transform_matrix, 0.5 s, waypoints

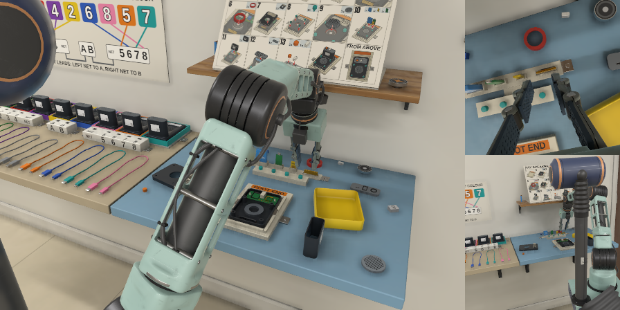R 681 104 67, 40 11 -91, 25 -97 -1, 34. Base. Camera -148 -317 578, 68 56 -48, 63 -77 -1
matrix: 0.884 0.246 0.398 0.681 0.220 -0.969 0.109 0.104 0.412 -0.009 -0.911 0.067; gripper: 0.034
base: 0.000 0.000 0.000

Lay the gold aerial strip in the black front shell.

matrix: 0.857 0.243 0.455 0.700 0.211 -0.970 0.120 0.101 0.471 -0.007 -0.882 0.057
